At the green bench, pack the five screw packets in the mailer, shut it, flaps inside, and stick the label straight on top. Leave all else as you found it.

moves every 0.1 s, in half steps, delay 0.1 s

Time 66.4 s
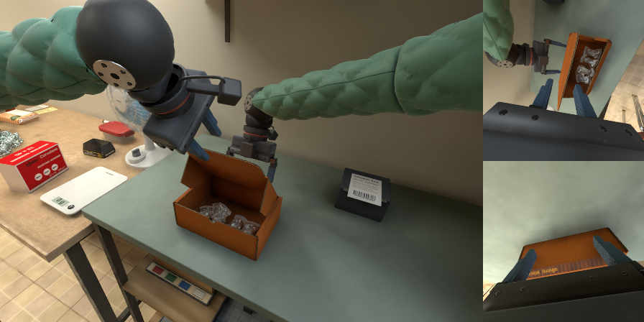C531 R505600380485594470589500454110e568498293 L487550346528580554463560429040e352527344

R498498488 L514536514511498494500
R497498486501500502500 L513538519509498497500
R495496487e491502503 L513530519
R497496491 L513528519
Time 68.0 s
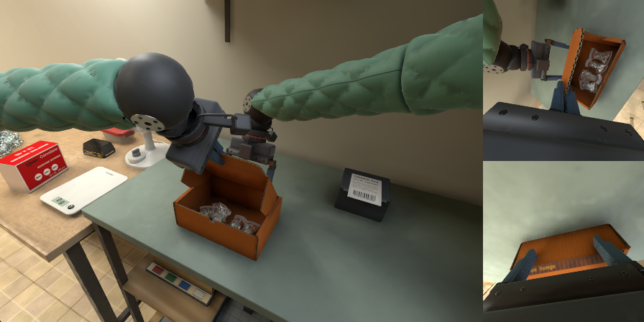C531 R503600378484594470589500454110e570497292 L491562353529576558466565432002e352531341

L497504491534500483500
L497504493534500483500
L499504492534500483500
L500504494534500483500e486516480
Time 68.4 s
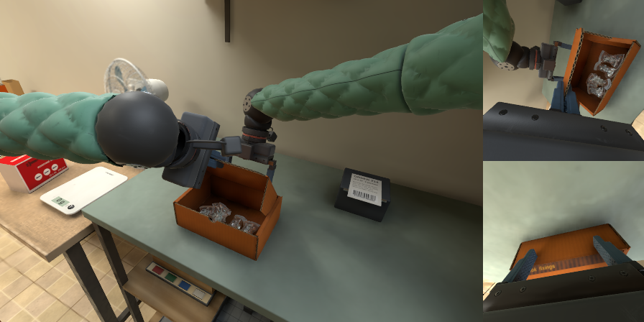C531 R504599378484594470589500454110e570497292 L490563352537556574475583450002e347536335

L500504494534500483500
L500504496534500483500
L500506496534500483500
L500504496534500483500
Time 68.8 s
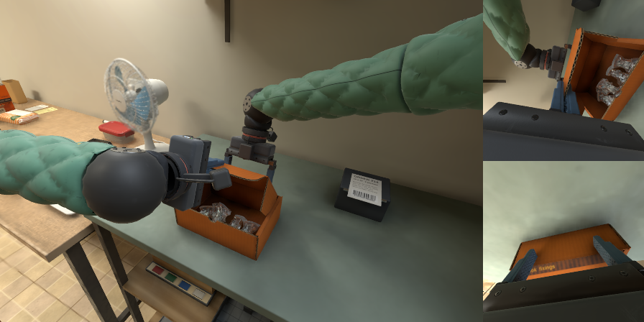C531 R504600378484594470589500454110e570497292 L490565351542536583484593468002e344539331

L500506496534500483500e502518482
L500506496534500483500
L501504497534500483500
L501506497534500483500
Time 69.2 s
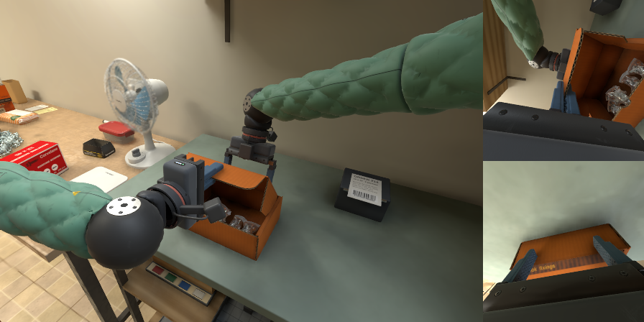C531 R504599378484594470589500454110e570497292 L490566351545506589497600494002e344544325

L502506499534500483500e517518494
L502504499534500483500
L502504499532500484500
L502504499530500484540
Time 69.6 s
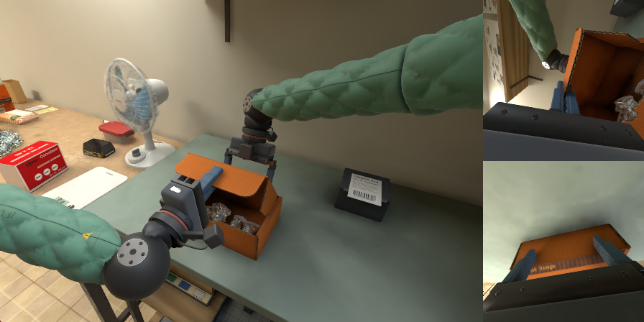C531 R504600378484594470589500454110e570497292 L490568351545482588508598516002e345547324

L502502499520500490540
L501498497507500497540
L501498497500500500521
hold
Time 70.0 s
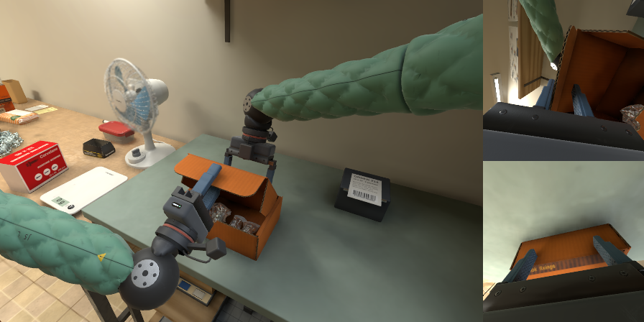C531 R504600378484594470589500454110e570497292 L490569351543466584515594530043e348549323

hold
L500498494498500501500
L488498473489500506500e489494500
L477498449477500513500e474492493
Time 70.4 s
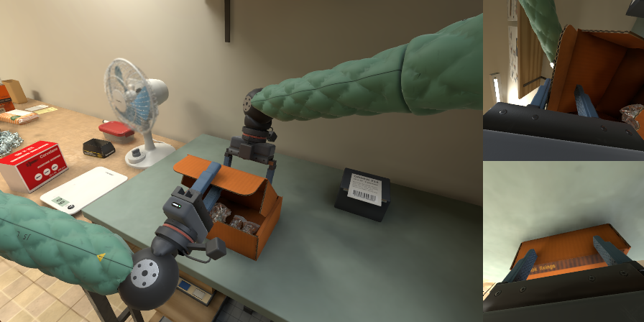C531 R503599378484594470589500454110e570497292 L490569351543467584515594529045e348550323

L470496436471500515500e465492487
L471490440471500515460e470492488
L484472461471500515460e479484501
L494452483470500516460e488478515
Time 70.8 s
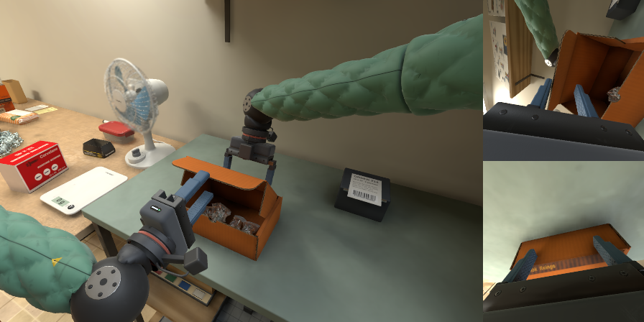C531 R503599378484594470589500454110e570497292 L484568340545488588506599511044e340548320

L502438499471500515476e497474527
L507436508473500514500e506474532
L518454532482500509500e516476532
L527474550489500506500e523480532
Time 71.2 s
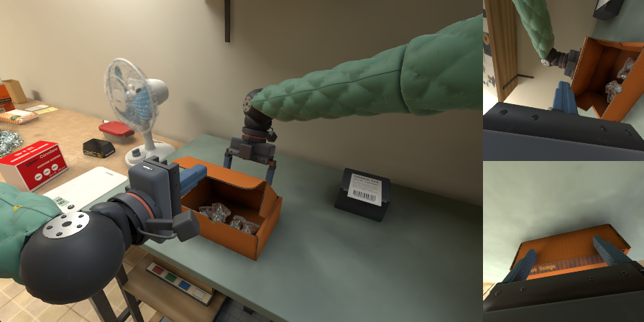C531 R504600378484594470589500454110e570498292 L484557339545512588495599489000e339543324

L520488535e517488522
L509494512
L501496497
hold
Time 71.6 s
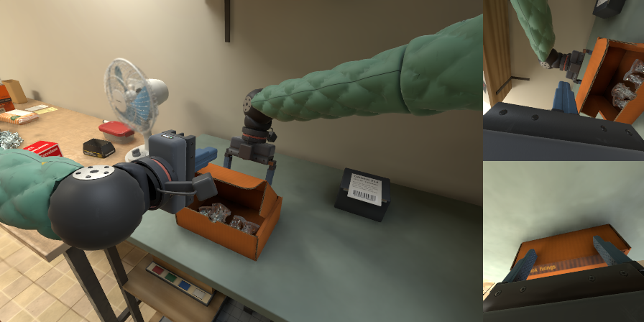C531 R503600378484594470589500454110e570497292 L488554347545518588492598484000e341541328

hold
hold
hold
hold
L499516492
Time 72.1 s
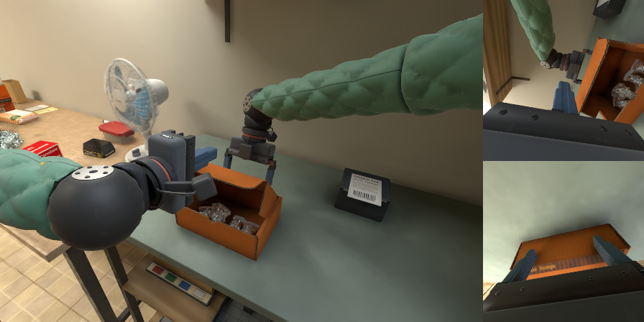C531 R504600378484594470589500454110e570497292 L488554346545517588492598485000e342541328

L495532487
L494538483
L494534483
L493536481e499506492
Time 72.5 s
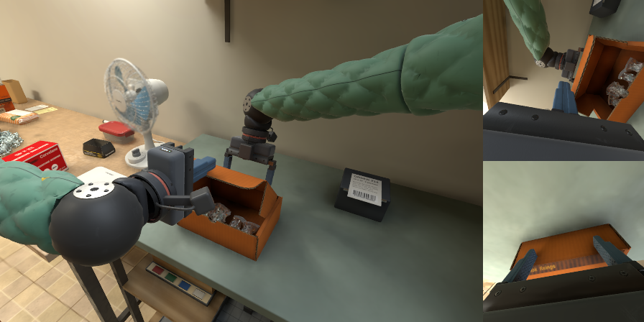C531 R503600378484594470589500454110e570497292 L487560345545517588492599485000e341543326

L492534479e500506494
L493530481e499506492
L493534481e498508490
L494534483
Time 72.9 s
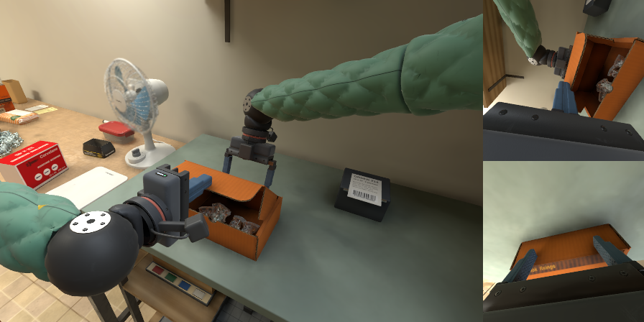C531 R503600378484594470589500454110e570497292 L485567341545517588492599485000e340545323

L497536486
L500534496
L503532503
L508530510
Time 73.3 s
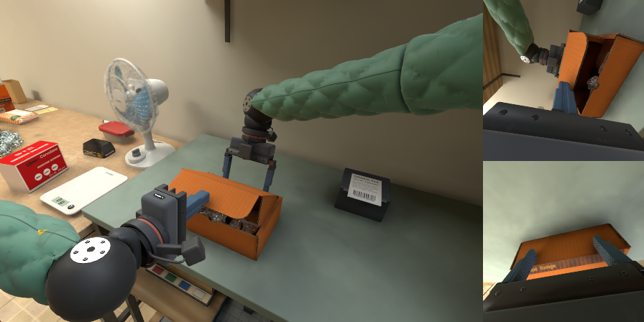C531 R503599378484594470589500454110e570497292 L484575339545517588492599485000e339547320

L511528517
L513524525e518500513
L515520529e518498515
L514518527e517500511
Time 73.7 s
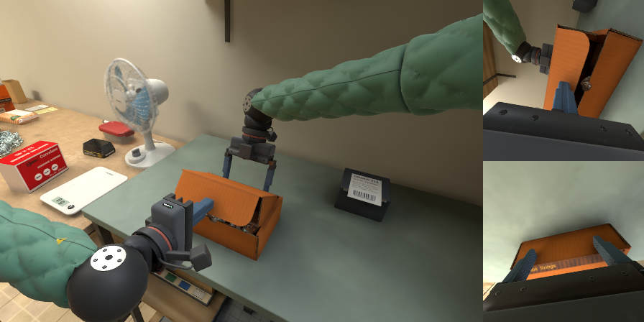C531 R504599378484594470589500454110e570497292 L486581343545517588492599485000e341548320

L512516521e515502507
L505520509e511504502
L499524496e507506497
L497526491e507506495
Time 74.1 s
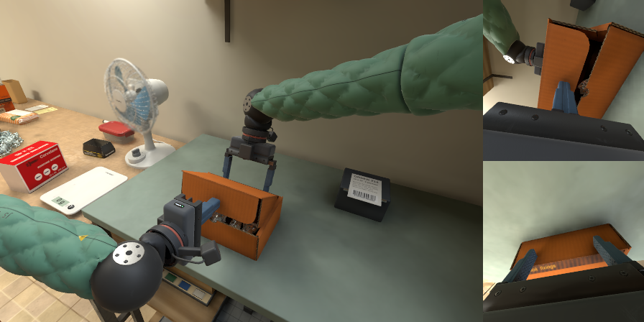C531 R504600378484594470589500454110e570497292 L488586347545517588492599485000e343549321

L497522491
L498514494
hold
hold
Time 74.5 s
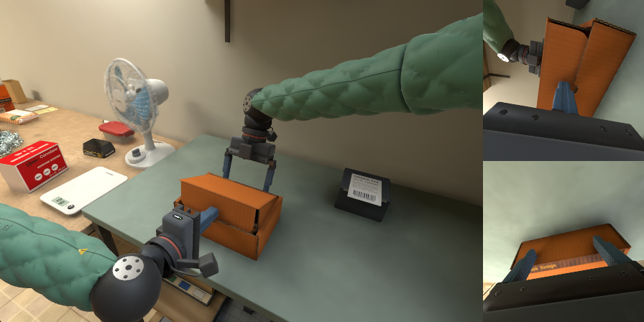C531 R504599378484594470589500454110e569497292 L487591345545517588492599485000e343550319

L502498499
R501490497 L504496494500500500536
R506456504 L513486467
R508422510500498500500 L528476436498500501500
R498418488502498499500 L549474426e553536489
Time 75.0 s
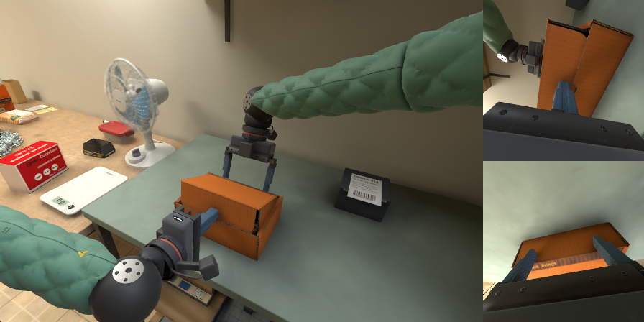C531 R504596379484594470589500454110e570496292 L488590343545517588493599485008e344551318

R481436454506500498500e530466493 L569478432497500503500e572540493
R469454428507500495500e537472484 L581484442497500503500e584542490
R460464417507500495500e534478483 L586488449496500501500e589542488
R458472415507500497500e530486483 L584492452496500501500e591538487
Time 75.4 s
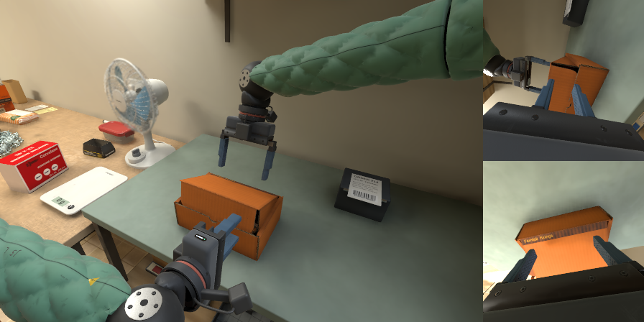C531 R501583371486595473589500455110e579487290 L501586329545520587491598483036e357560315

R459476417507500497500e526488484 L586490451496500501500e594536484
R466496432506500498500e513500489 L588488450496500501500e597532481
R476520451506500498500 L581490453496500501500e589528482
R484542468504500499500 L551494470
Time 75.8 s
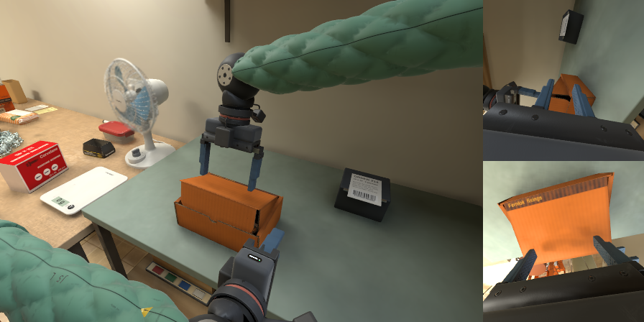C531 R492579355489597478589500455110e586483286 L519584320544522587490597480036e376568311

R490552478504500499500 L519498489
R494550485
R495542491502500499500
R497532493
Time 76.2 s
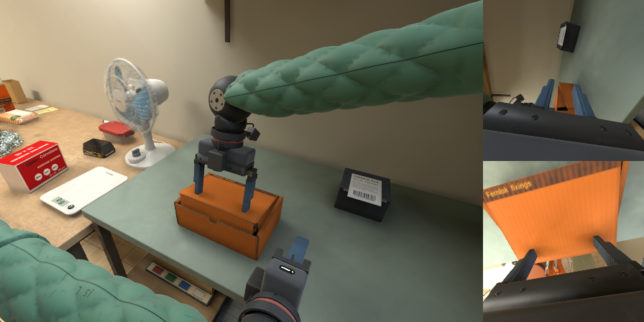C531 R490589350490598481589500455110e585488285 L526584316544524587490597479036e383570309

R498522494
R500512496
Re491504505
hold
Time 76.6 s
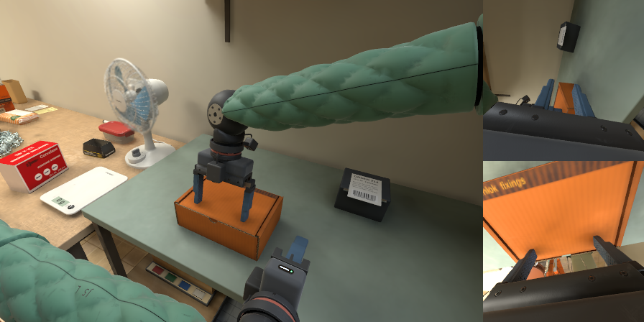C531 R490594350491598481590500455110e584492285 L526584316544524587490597479036e383570309

hold
R505460507502502499460 L536500527
R511426517504502499460 L572502556
R524422542507500497460 L590502571499500503500e579486528
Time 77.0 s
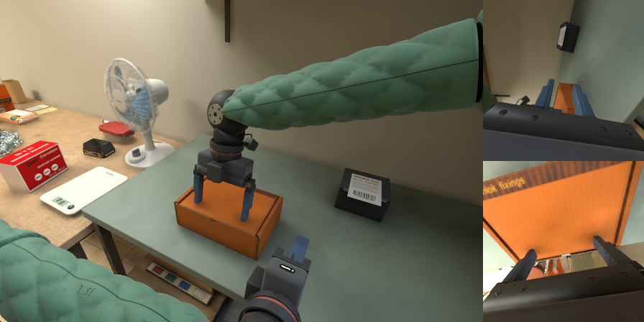C531 R490589351491598482589500455098e585487285 L531584320544523587490597479036e389569310

R534440562511500496460 L592504568e581482530
R540450579516500492461 L590500571e580482526
R539458575516500492500 L585502569e578482520
R521474545511500494500 L585502567e580480519
